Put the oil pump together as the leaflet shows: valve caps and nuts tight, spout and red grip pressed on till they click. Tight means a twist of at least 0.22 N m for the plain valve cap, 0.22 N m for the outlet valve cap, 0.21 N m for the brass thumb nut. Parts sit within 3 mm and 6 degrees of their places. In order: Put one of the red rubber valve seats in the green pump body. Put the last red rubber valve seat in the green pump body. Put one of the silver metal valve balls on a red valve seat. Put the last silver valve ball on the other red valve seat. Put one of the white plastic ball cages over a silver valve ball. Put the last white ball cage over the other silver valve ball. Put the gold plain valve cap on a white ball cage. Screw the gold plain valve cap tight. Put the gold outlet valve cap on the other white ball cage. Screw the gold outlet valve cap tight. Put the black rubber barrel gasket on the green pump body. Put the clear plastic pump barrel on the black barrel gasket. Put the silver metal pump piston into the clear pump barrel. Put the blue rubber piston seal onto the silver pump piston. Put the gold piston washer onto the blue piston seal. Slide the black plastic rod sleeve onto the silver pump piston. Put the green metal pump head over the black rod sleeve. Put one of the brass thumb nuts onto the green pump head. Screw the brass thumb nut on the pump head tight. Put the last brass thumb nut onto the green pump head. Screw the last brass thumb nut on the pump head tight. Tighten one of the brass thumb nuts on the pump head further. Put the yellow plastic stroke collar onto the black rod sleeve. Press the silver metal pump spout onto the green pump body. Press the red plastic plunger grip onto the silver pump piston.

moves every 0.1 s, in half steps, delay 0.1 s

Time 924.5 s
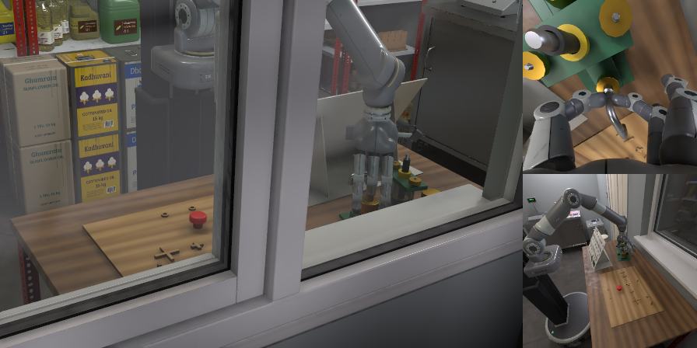C526 R571686619503600495486495401005t500483655i530595676m500512657r470594676e515564685

R500518500
R500510500
R500502500
R500496500
R500490500
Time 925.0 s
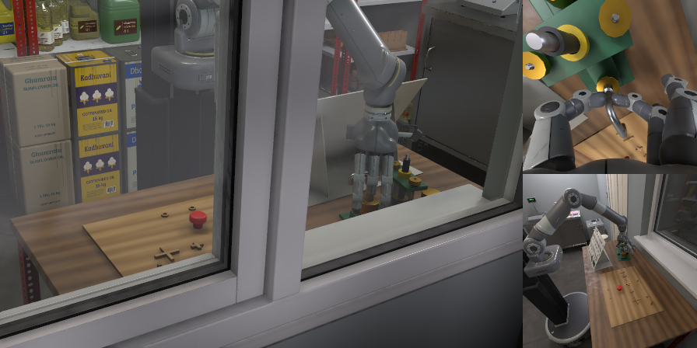C526 R571686619503600495486496401004t500483657i530595676m500511658r470594676e515563685

R500490500
Rt500517489m500475482
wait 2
Rt500509495m500486492
Rt500500501m500499500
Rt500498500m500501500
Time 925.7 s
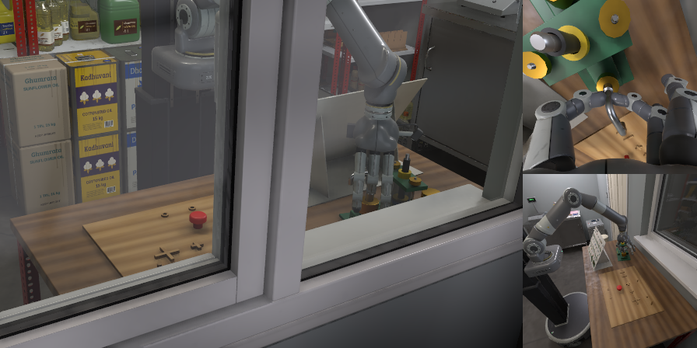C526 R571685619502600495486496401006t500483658i530595676m500511660r470594676e515563686

R500492500t500497499m500502499
R500478500t500497499m500503499
R497462501t500493500i500508496m500509499r500509496
R497448501t500485500i500519490m500517500r500519490
R499444502t500482504i500520488m500522505r500518490
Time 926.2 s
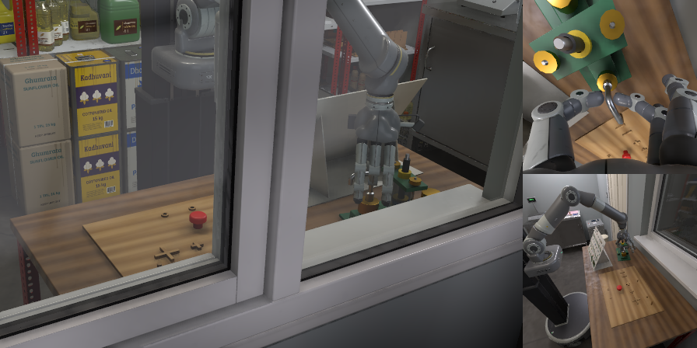C526 R571677619503600495486495401022t500475658i530603673m500521659r470602672e513559688

R498452499i500516489r500516490
R492462499i500511491r500513491
R473476498502506501500i500510492r500511492
R456486494502512501500r500507494
R439494493502518501500
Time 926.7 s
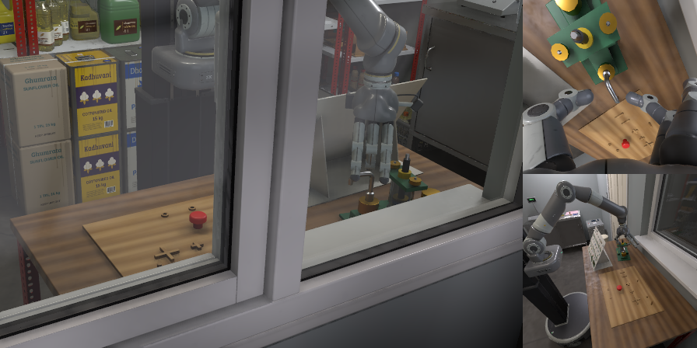C526 R565667618502600495481496402053t500461662i530623658m500537664r470623658e509554691

R431498492500520500500
R425506492502520501500i500501499r500504497
R421514491502522501500
R419522490502522501500r500503497
R415524491502524501500
